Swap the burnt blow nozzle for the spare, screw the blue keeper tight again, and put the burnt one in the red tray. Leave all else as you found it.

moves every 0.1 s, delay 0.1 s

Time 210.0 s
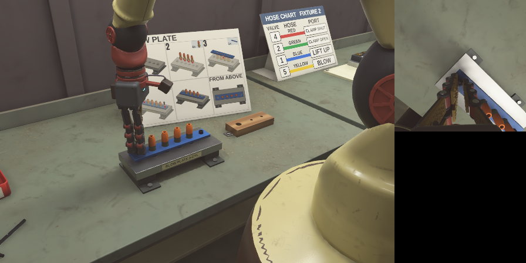C530 R466612430500600500534500594009e510460382

R500502499500559500500
R500502499500559501500
R500502499500559501500
R500502499500559501500
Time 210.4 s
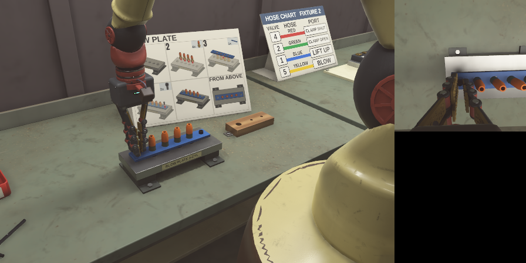C530 R466612430500600500592500539009e510460382

R500501499500559501500
R500501499500559501500
R500501499500559501500
R500501499500559501500
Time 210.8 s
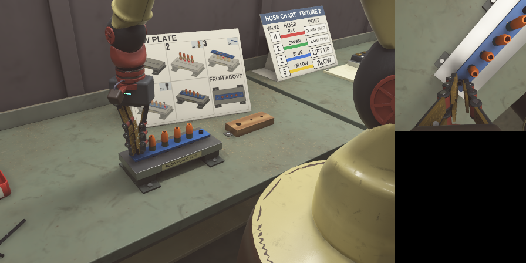C530 R466612430501600500591499459009e510460382

R500501499500559501500
R500501499500559501500
R500501499500559501500
R500501499500559501500
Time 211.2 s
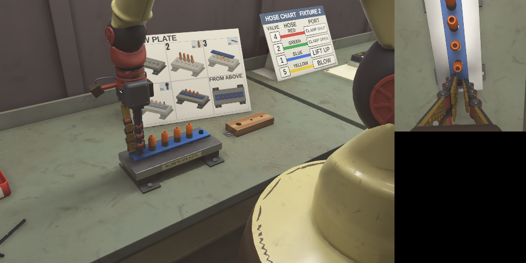C530 R466612429500600499532499405009e510460382

R500501499500559500500
R500501499500559500500
R500501499500555500500
R500501499501536501500
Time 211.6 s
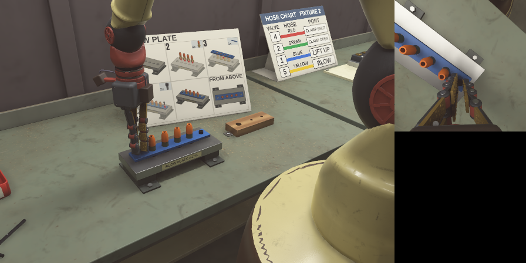C530 R465612430500600499454500411009e510460382

R501501499501515501500
hold
R500501499500501500500
hold
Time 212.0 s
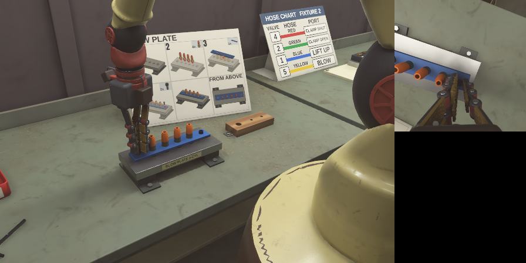C530 R465612430500600500443500418009e510460382

hold
R501501499500500500514
R501501499500500500510
hold
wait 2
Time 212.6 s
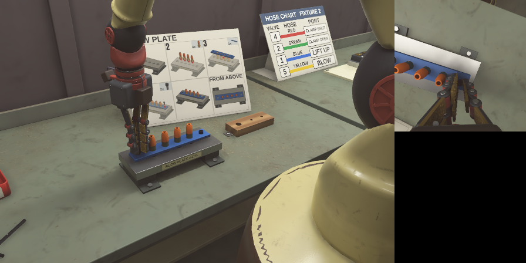C530 R465612430500600500442500418011e510460382

hold
hold
hold
R501500499500499500500
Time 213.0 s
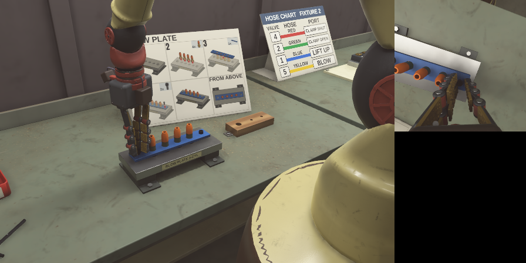C530 R465612429500600500442500418019e510460382

R501495499500494500500
R500489499500488500500
R499489498500485500500
R498492497500481500500
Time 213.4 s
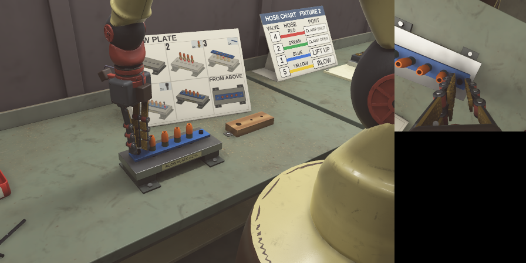C530 R465610429500600500454500411020e511458380

R499496497500467500500
R499497499500451500500
R501499499500442500500
R501499500500440500500
